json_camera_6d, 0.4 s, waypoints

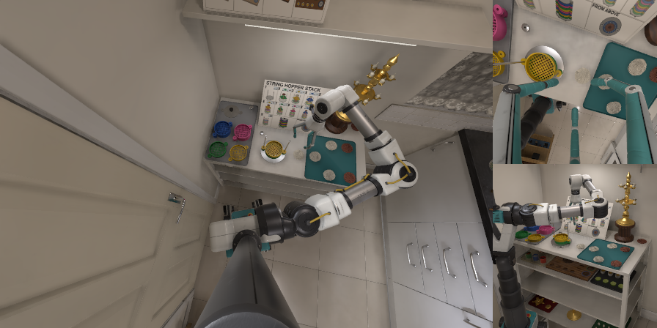R 312 -134 899, 0 33 94, 92 38 -13, 76, tips 0 -45 199, 38 22 199, -38 22 199. Base. Camera 1015, -1 -33 -94
{"arm": {"position": [0.312, -0.134, 0.899], "rotation": [0.399, -0.866, 0.302, 0.917, 0.378, -0.128], "gripper": 0.076, "thumb": [0.000, -0.045, 0.199], "index": [0.038, 0.022, 0.199], "middle": [-0.038, 0.022, 0.199]}, "base": [0.000, 0.000, 0.000]}

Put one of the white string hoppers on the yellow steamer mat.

{"arm": {"position": [0.346, -0.074, 1.054], "rotation": [0.326, -0.893, 0.310, 0.946, 0.306, -0.111], "gripper": 0.080, "thumb": [0.000, -0.046, 0.199], "index": [0.040, 0.023, 0.200], "middle": [-0.041, 0.023, 0.199]}, "base": [0.000, 0.000, 0.000]}
